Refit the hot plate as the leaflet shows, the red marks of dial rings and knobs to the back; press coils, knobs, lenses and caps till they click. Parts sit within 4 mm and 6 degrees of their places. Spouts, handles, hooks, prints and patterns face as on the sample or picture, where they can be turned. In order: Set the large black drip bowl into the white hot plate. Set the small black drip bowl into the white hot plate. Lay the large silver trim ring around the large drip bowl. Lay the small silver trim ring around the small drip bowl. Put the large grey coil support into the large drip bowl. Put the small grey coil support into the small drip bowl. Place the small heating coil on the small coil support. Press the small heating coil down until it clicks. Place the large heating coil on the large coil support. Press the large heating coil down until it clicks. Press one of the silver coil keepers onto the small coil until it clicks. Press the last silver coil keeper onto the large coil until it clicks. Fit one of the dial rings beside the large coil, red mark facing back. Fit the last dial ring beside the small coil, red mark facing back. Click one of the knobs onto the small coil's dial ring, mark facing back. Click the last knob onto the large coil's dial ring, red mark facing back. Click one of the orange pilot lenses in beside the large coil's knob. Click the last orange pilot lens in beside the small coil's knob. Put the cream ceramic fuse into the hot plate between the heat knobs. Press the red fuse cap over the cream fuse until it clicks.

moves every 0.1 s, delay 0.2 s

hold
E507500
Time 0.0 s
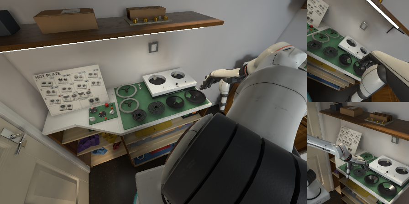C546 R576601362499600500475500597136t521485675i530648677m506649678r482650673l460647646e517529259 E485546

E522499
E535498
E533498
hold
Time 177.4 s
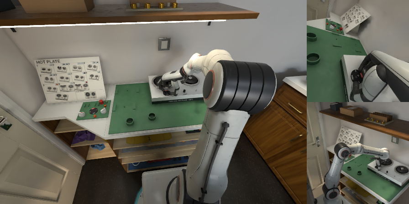C546 R524634408496600499418498557028t523532655i523600657m509564589r485561580l468560572e541534299 E493546

hold
R501498499t500505499i501495499
R501496499t500499500i500499500
R500495499t500499501i500501500
R500495499t498499502i500502500
R500490499t497498506i499504504m500500501r500500501l500500501
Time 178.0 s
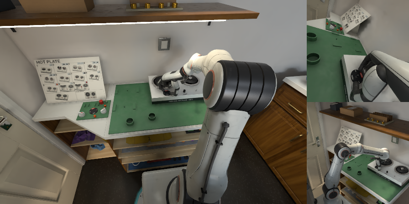C546 R525634408496600499418498557028t523532655i523600657m509564589r485561580l468560572e541534299 E493546

R498483499t497498504i498504506m500499507r500500504l500500504
R489477497m500497510r500499506l501497507
R478477494t500499501i500501502m500498511r501495507l502495506
R464487491500501500500t500499501m499500508r500497507l502497505
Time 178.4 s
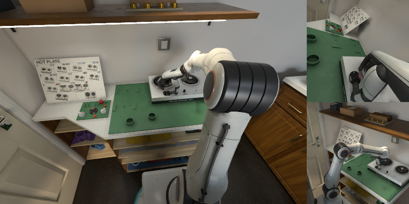C546 R524630408496600499418497557032t521530660i522604661m509563591r485561581l468560574e540533298 E493546

R453500489t501499501m499501505r500499506l501498504
R448507488500501500500t502499500m500500503r500501505l500501504
R448506488500501500500m500500502r500500503l501500503
R448506488501501500500l501500502
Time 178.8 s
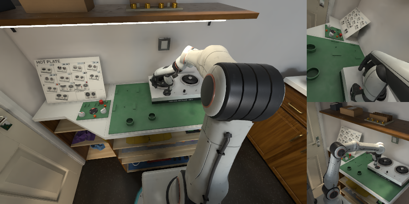C546 R510625405497600499418498558033t521529662i522605663m509562603r486557590l470555582e536532292 E493546

R447507488501501500500
R448507488
R448506488501501501500
R449506489501501501500
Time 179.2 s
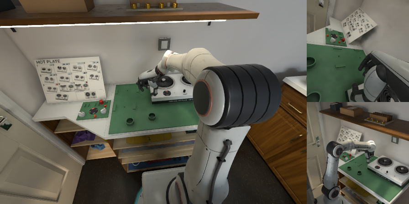C546 R487628400498600498419499559034t522528661i522605663m509562605r486557593l470555585e532531289 E493546

R448506489501501500500
R448507489
R448507488501501501500
R449506488501502501500
